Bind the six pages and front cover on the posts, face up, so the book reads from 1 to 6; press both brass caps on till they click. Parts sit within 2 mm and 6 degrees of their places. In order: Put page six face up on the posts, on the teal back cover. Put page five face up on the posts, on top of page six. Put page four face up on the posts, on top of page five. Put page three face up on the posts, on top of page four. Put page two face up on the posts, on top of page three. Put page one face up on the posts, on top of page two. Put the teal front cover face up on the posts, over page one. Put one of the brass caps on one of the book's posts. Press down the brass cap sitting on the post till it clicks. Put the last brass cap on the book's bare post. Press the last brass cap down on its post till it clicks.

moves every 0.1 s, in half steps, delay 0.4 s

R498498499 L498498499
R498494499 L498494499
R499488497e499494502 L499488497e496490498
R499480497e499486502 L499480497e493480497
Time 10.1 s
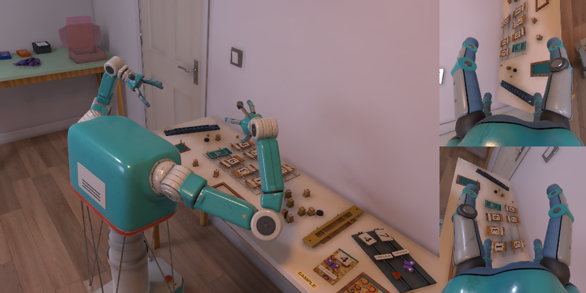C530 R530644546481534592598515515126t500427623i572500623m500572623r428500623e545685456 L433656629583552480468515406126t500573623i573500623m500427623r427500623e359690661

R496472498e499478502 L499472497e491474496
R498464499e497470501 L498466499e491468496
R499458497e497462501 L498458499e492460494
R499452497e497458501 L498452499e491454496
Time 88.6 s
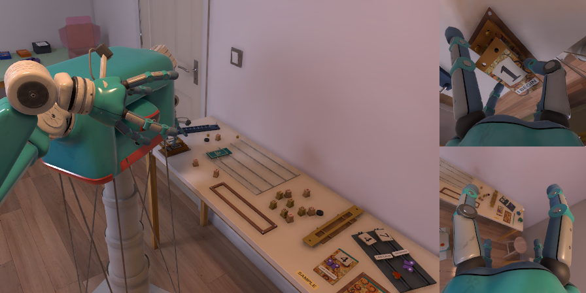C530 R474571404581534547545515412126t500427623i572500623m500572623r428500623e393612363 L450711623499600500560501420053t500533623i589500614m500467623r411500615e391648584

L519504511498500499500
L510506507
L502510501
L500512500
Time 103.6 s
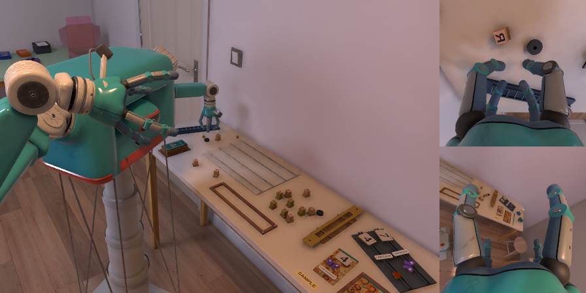C530 R474571404581534547545515412126t500427623i572500623m500572623r428500623e393612363 L495714666501600500486500401040t500529624i525500623m500476624r475500623e434649628

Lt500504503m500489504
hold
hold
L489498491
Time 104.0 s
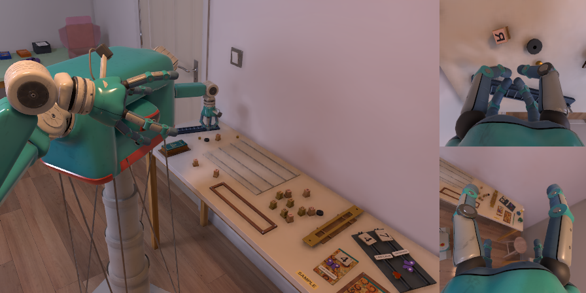C530 R474571404581534547545515412126t500427623i572500623m500572623r428500623e393612363 L495714666501600500486500401017t500519620i512500619m500488619r488500619e434649628

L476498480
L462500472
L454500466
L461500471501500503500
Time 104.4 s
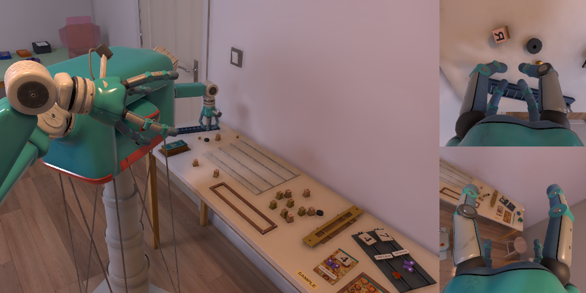C530 R474571404581534547545515412126t500427623i572500623m500572623r428500623e393612363 L494714666501600500486500401030t500522623i522500623m500479623r478500623e434649628

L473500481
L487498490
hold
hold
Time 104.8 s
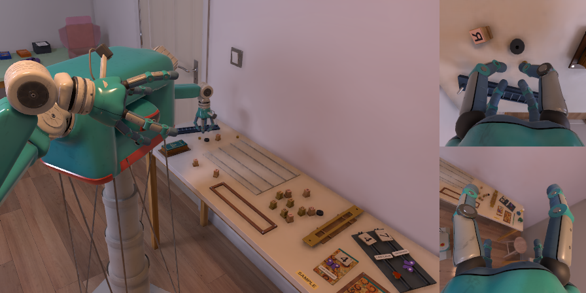C530 R474571404581534547545515412126t500427623i572500623m500572623r428500623e393612363 L487714660501600500486500401031t500523623i523500623m500478623r478500623e425649625

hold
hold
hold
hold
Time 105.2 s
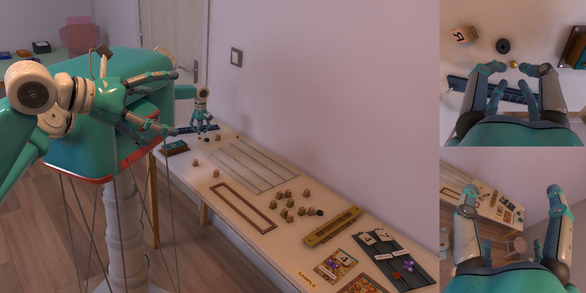C530 R474571404581534547545515412126t500427623i572500623m500572623r428500623e393612363 L483714657500600501486500401031t500523623i523500623m500478623r478500623e421649623

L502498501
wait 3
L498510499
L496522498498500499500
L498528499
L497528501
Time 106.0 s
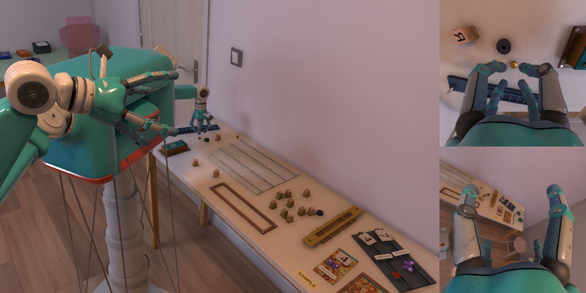C530 R474571404581534547545515412126t500427623i572500623m500572623r428500623e393612363 L484714657500600500486500401031t500523623i523500623m500478623r478500623e422649623

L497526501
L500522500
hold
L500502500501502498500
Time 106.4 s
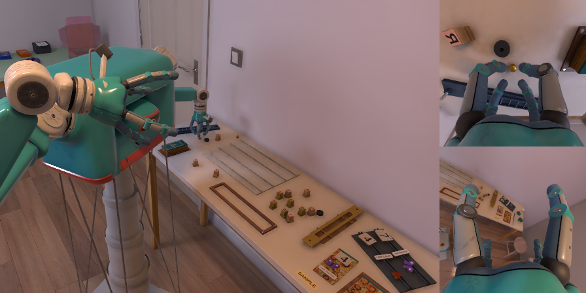C530 R474571404581534547545515412126t500427623i572500623m500572623r428500623e393612363 L483718657500600499486499401031t500523623i523500623m500478623r478500623e422651622

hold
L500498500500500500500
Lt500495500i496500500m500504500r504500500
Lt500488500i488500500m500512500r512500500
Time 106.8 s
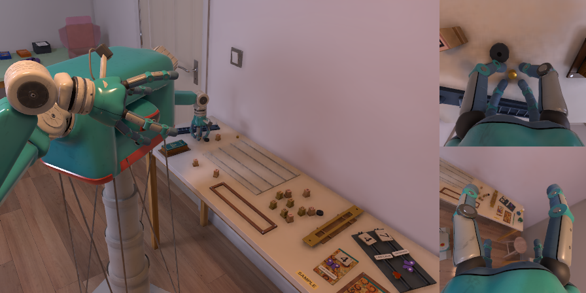C530 R474571404581534547545515412126t500427623i572500623m500572623r428500623e393612363 L483723657500600499486499401031t500523623i523500623m500478623r478500623e424652621

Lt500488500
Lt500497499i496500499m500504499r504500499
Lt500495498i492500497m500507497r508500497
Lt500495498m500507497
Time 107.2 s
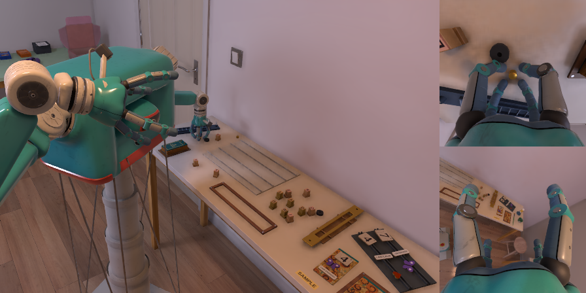C530 R474571404581534547545515412126t500427623i572500623m500572623r428500623e393612363 L483723657500600500485500401031t500522623i522500623m500478623r478500623e423652621

hold
hold
Lt500496498r506500497
Li494500497
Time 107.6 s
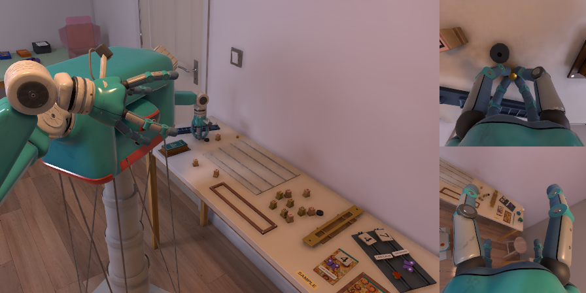C530 R474571404581534547545515412126t500427623i572500623m500572623r428500623e393612363 L483723657500600500485500401013t500513623i513500623m500486623r487500623e424652621

hold
L498494499
L498482499
L500466500
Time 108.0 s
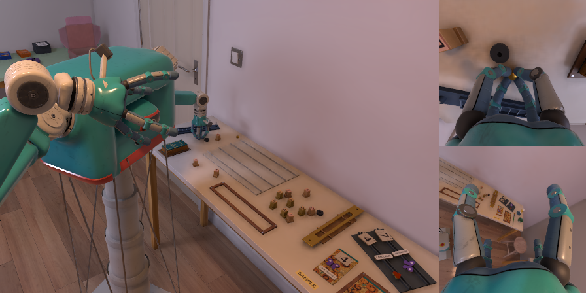C530 R474571404581534547545515412126t500427623i572500623m500572623r428500623e393612363 L483723657500600500485500401011t500511623i512500623m500487623r488500623e424652621

L500452500
L495446496
L480450482
L463458465
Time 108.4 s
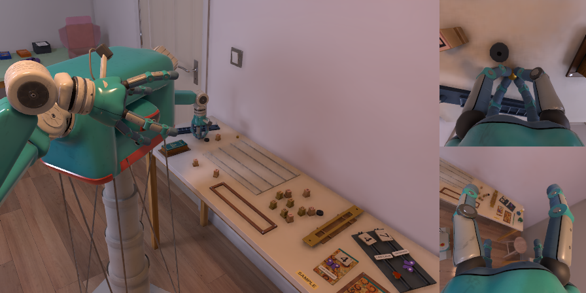C530 R474571404581534547545515412126t500427623i572500623m500572623r428500623e393612363 L483721657500600500485500401011t500511623i512500623m500487623r488500623e423652621

L444474450
L433488441
L432500438
L440506444499500502500i495499498m500507497r505499498e448510432
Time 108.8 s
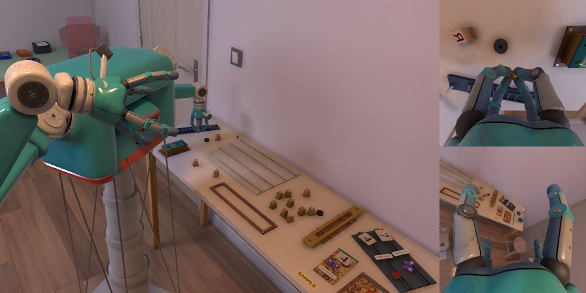C530 R474571404581534547545515412126t500427623i572500623m500572623r428500623e393612363 L481711655500600500485500401011t500511623i512500623m500487623r488500623e418648622

L456508458e467516438
L471506471e480514451
L483502488e492508474
hold
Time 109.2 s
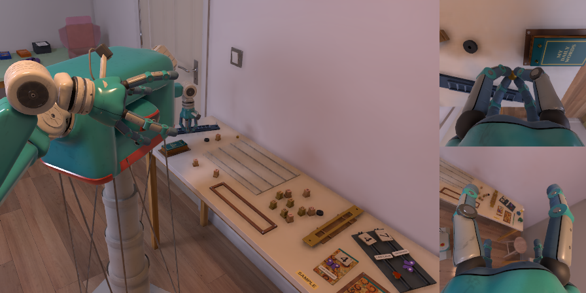C530 R474571404581534547545515412126t500427623i572500623m500572623r428500623e393612363 L468708643501600500486500401011t500511623i512500623m500487623r488500623e403645612

L500500500
hold
L503500499
L503506497
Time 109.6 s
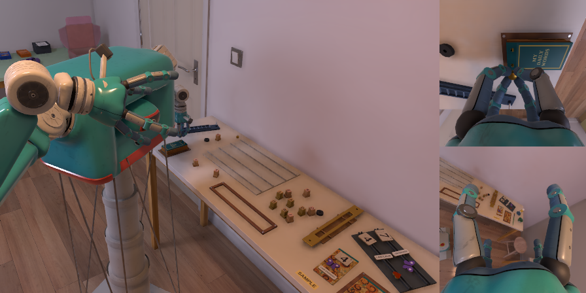C530 R474571404581534547545515412126t500427623i572500623m500572623r428500623e393612363 L461709636500600500486500401010t500511623i512500623m500488623r488500623e398648602

L507514494
L507514494
L503512499
L500510500
L498508499
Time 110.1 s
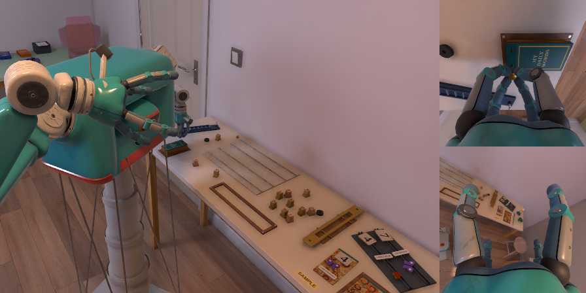C530 R474571404581534547545515412126t500427623i572500623m500572623r428500623e393612363 L461710636500600500486500401010t500511623i512500623m500488623r488500623e399649602

L500504500
L500502500
hold
L500498500
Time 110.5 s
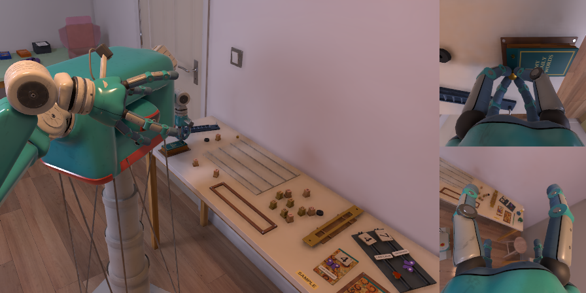C530 R474571404581534547545515412126t500427623i572500623m500572623r428500623e393612363 L462713635500600500486500401010t500511623i512500623m500488623r488500623e400650601

Lt500497498i496499498m500505497r504499498
Lt500499499i499500499m500502499r501500499
Lt500501500i501500500m500499500r499500500
Lt500502500i502500500m500498500r498500500
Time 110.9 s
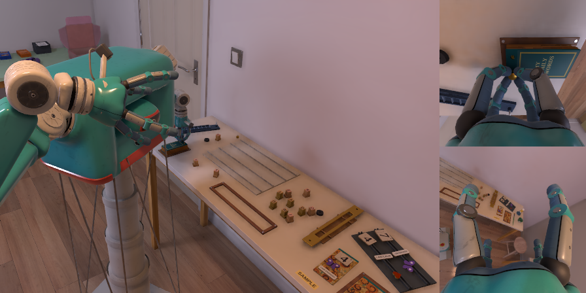C530 R474571404581534547545515412126t500427623i572500623m500572623r428500623e393612363 L462714635500600500486500401011t500512623i512500623m500488623r488500623e400651601

Lt500503500i503500500m500496500r497500500
Lt500504500i505500500m500496500r496500500
Lt500505500m500496500r496500500
Lm500497500
Lr498500500
hold
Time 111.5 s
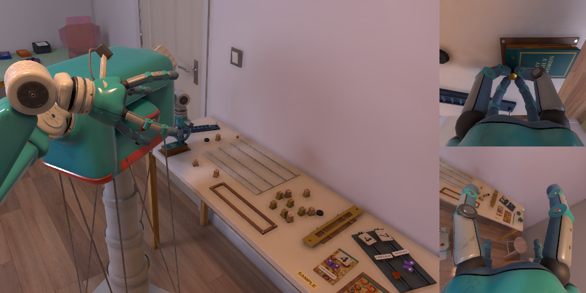C530 R474571404581534547545515412126t500427623i572500623m500572623r428500623e393612363 L462714635500600500486500401015t500514623i514500623m500486623r486500623e400650601

L500496500
L500490500
L499482502502500501500
L499478502
L500480500
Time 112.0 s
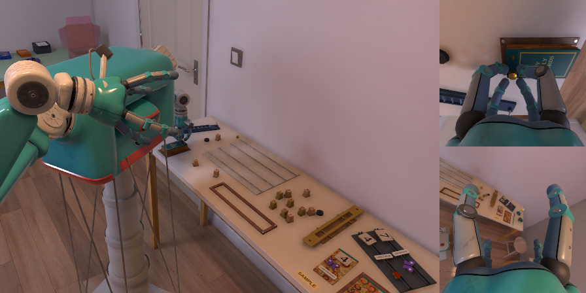C530 R474571404581534547545515412126t500427623i572500623m500572623r428500623e393612363 L462714635500600500486500401023t500518623i518500623m500482623r482500623e400650601

L500488500
L499494502
hold
hold
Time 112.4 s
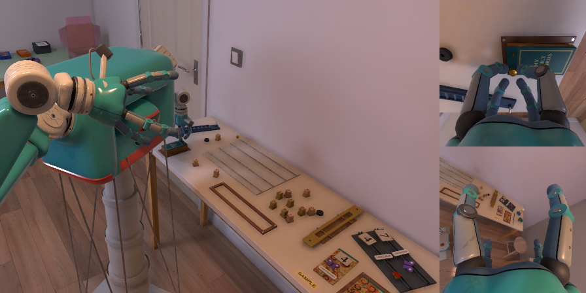C530 R474571404581534547545515412126t500427623i572500623m500572623r428500623e393612363 L462711635500600500486500401024t500518623i518500623m500481623r482500623e399650601

L498502499t500496500i496500500m500504500r504500500
L498504499t500495500m500505500
L500504500499500497500i495500500r504500500
L500504500t500495500i495500500m500505500r505500500
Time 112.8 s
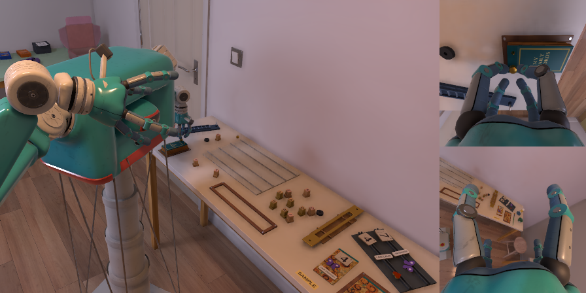C530 R474571404581534547545515412126t500427623i572500623m500572623r428500623e393612363 L462710636500600500486500401024t500518623i518500623m500481623r482500623e399649602

L500504500500500500500t500495500i495500500m500505500r505500500
L500504500i495500500m500505500r505500500
L500504500t500496498i494500497m500506497r506500497
L500506500t500490494i484500491m500516491r516500491
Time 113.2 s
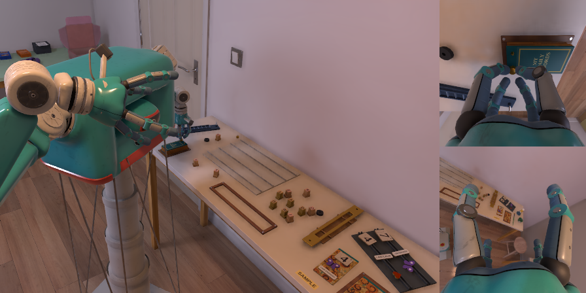C530 R474571404581534547545515412126t500427623i572500623m500572623r428500623e393612363 L462710635500600500486500401017t500515623i516500623m500484623r484500623e399649601

L500508500t500500501i499500500m500501500r501500500
L500510500t500501502i502500502
L500514500m500498502r497500503
L500518500t500498498i497500498m500503498r502500499
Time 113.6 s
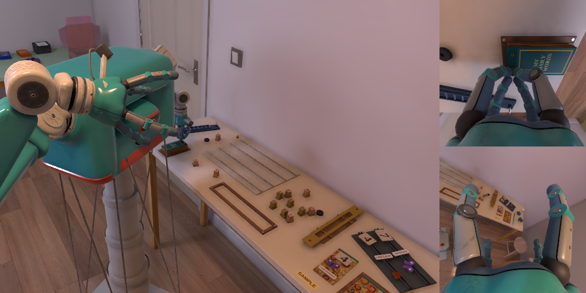C530 R474571404581534547545515412126t500427623i572500623m500572623r428500623e393612363 L462712635500600500486500401007t500510623i510500623m500489623r489500623e399650601

L500520500t500496497i493500496m500507496r506500496
L501524498
L501524498r506500497
hold
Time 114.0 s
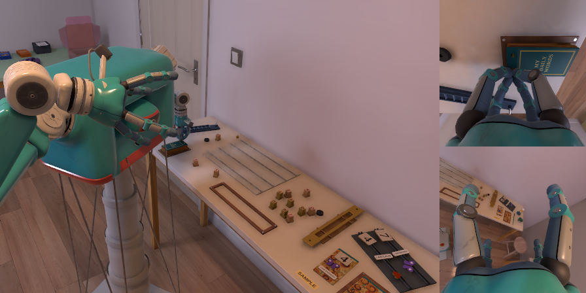C530 R474571404581534547545515412126t500427623i572500623m500572623r428500623e393612363 L462713636500600501486501401004t500508623i509500622m500491623r491500622e400650601

hold
L500504500t500498499i495500498m500504498r505500498
L502486501t500505500i503500500m500497500r497500500
L521470507500500500500t500512501i511500501m500488501r489500501
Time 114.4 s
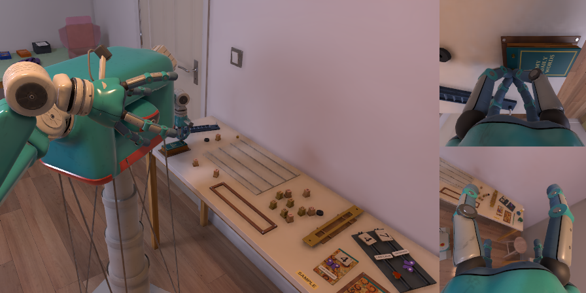C530 R474571403581534547545515412126t500427623i572500623m500572623r428500623e393612363 L462713636501600501485501401002t500508622i509500622m500492622r491500621e400650601

L544462518t500514502i514500502m500485502r486500502
L571474528
L590488535498500499500i507500501m500493501
L597494538t500502500
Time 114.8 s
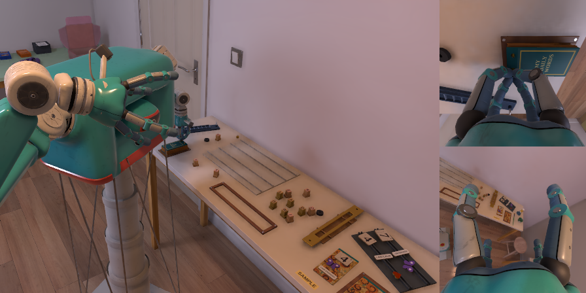C530 R474571404581534547545515412126t500427623i572500623m500572623r428500623e393612363 L462713636500600500486500401003t500509622i509500622m500492622r491500621e400650601

L599496539
L599496539
L597496538
L597496538
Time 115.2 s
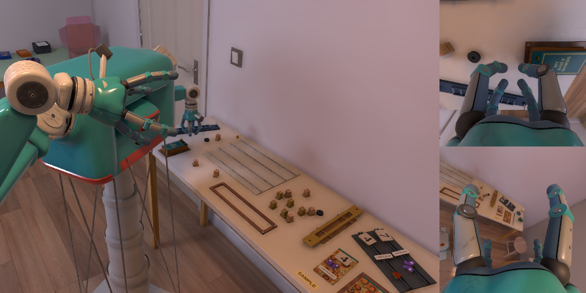C530 R474570404581534547545515412126t500427623i572500623m500572623r428500623e393612363 L476707641501600500485500401030t500522624i521500623m500478623r478500623e411652612

L597496538
L597502538
L595508537
L587516536
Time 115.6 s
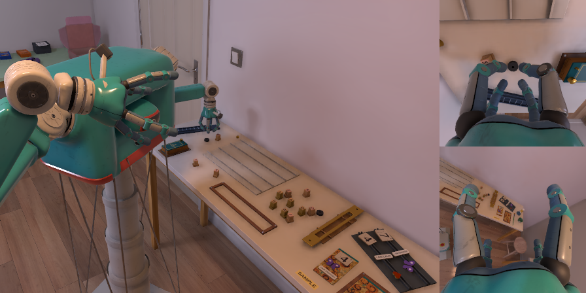C530 R474571404581534547545515412126t500427623i572500623m500572623r428500623e393612363 L498707650500600500485500401032t500523623i522500623m500478623r477500623e432655622

L578522531
L557522524
L537516515501498498500
L515508507
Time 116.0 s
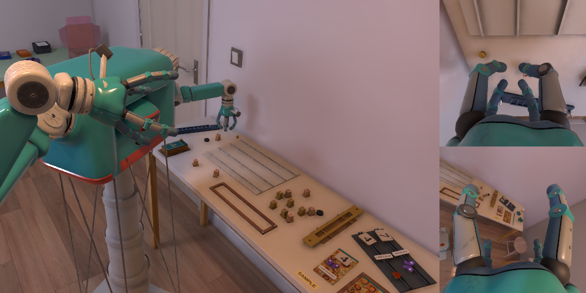C530 R474571404581534547545515412126t500427623i572500623m500572623r428500623e393612363 L519708659500600500485500401032t500523623i522500623m500478623r477500623e455653628

L501502503500500500500
hold
L500498500
L500500500
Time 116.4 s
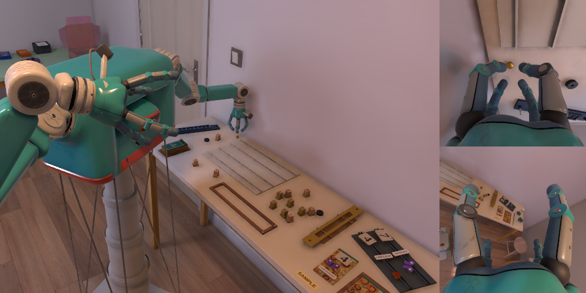C530 R474571404581534547545515412126t500427623i572500623m500572623r428500623e393612363 L533713664500600500485500401032t500523623i522500623m500478623r477500623e472650627

L498510504
L497520507
L498526505
L498530504
L499528502
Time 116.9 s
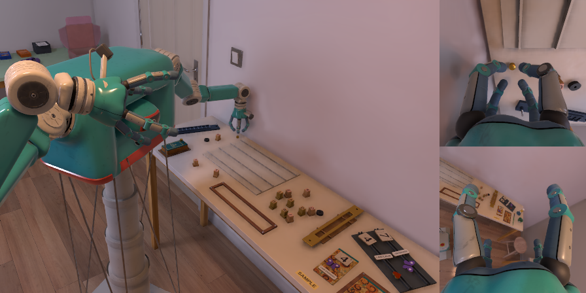C530 R474571404581534547545515412126t500427623i572500623m500572623r428500623e393612363 L534714664500600500485500401032t500523623i523500623m500478623r477500623e473650627

L500520500
L498510499
hold
hold
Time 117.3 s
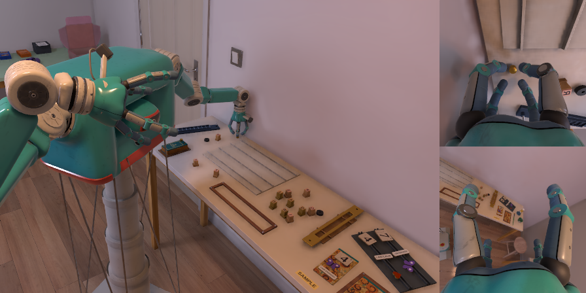C530 R474571404581534547545515412126t500427623i572500623m500572623r428500623e393612363 L533720665500600500485500401032t500523623i523500623m500478623r477500623e475651626

L500498500
Lt500495500i495500500m500505500r505500500
Lt500488500i488500500m500512500r512500500
Lt500488500i488500500m500512500r512500500
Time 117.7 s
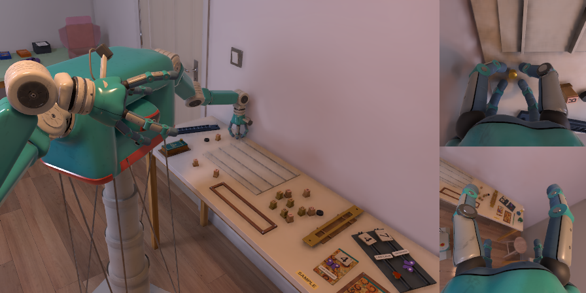C530 R474571404581534547545515412126t500427623i572500623m500572623r428500623e393612363 L533723665500600500485500401032t500523623i523500623m500478623r477500623e476651625

Lt500496498i493500497m500507497r507500497
Lt500497499i496500499m500504499r504500499
Lt500497498i496500498m500505498r504500498
Lt500494499i493500498m500507498r507500498
Li493500497m500508497r507500497
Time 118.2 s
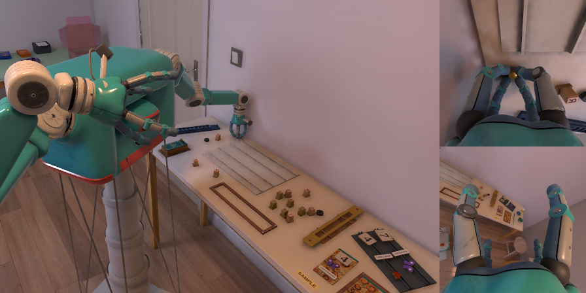C530 R474571404581534547545515412126t500427623i572500623m500572623r428500623e393612363 L533723665500600500485500401013t500512624i513500624m500486624r487500624e476651625

hold
hold
L499482502
L499464502
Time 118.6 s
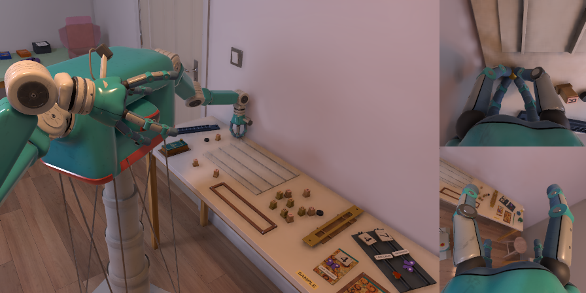C530 R474571404581534547545515412126t500427623i572500623m500572623r428500623e393612363 L533723665500600500485500401011t500512623i512500623m500488623r488500623e476651625

L498450499
L493446497
L473450488
L447462476
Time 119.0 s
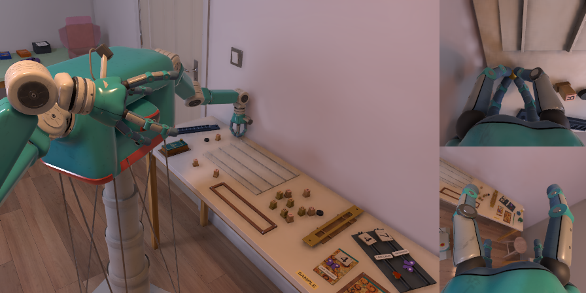C530 R474571404581534547545515412126t500427623i572500623m500572623r428500623e393612363 L533720666500600500485500401010t500511623i512500623m500488623r488500623e476651625

L424476463
L414484458
L410492457499500502500
L412498457
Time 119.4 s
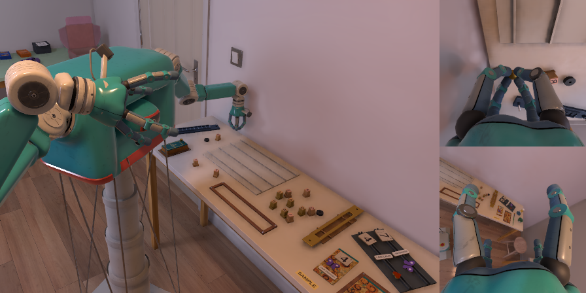C530 R474571404581534547545515412126t500427623i572500623m500572623r428500623e393612363 L529710663500600500486500401010t500511623i512500623m500488623r488500623e469650628

L412500457
L410500457
L410500457
L412500457
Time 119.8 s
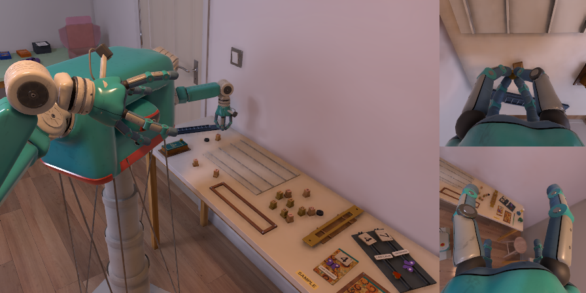C530 R474571404581534547545515412126t500427623i572500623m500572623r428500623e393612363 L513707655500600500486500401010t500511623i512500623m500488623r488500623e447655626

L410502457
L412502457
L415504459
L423508462
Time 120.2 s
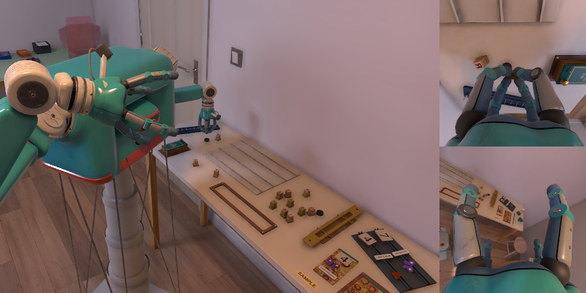C530 R474571404581534547545515412126t500427623i572500623m500572623r428500623e393612363 L490707644500600500486500401010t500511623i512500623m500488623r488500623e426656619

L443506472
L464504483
L484502493
L495500498
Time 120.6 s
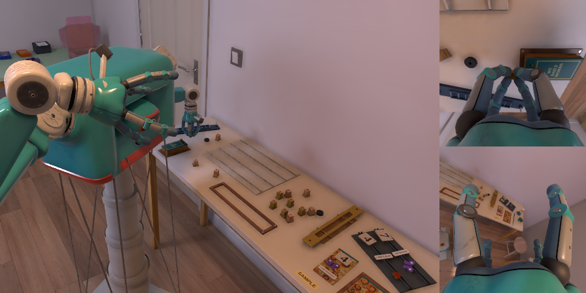C530 R474571404581534547545515412126t500427623i572500623m500572623r428500623e393612363 L471708635501600500486500401010t500511623i512500623m500488623r488500623e407653608

Lt500495497i494499497r506499497
hold
Li494499497r506499497
L507504494i494499498r506499498
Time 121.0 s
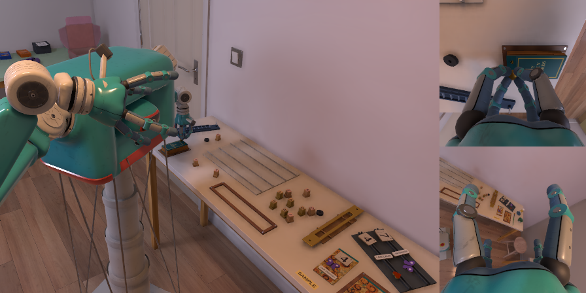C530 R474571404581534547545515412126t500427623i572500623m500572623r428500623e393612363 L464709632500600500486500401010t500511623i512500623m500488623r488500623e400650601

L513510486502502501500t500496498i494499498r506499498
L512512488i494499497r506499497
L507512494i494499497r506499497
L501512498i494499497r506499497
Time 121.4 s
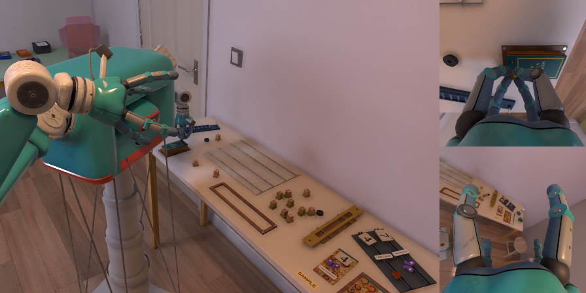C530 R474571404581534547545515412126t500427623i572500623m500572623r428500623e393612363 L464709631500600500486500401010t500511623i512500623m500488623r488500623e400650601

L498510499i494499497r506499497
Li494499497r506499497
L500500500i494499497r506499497
Li494499497r506499497
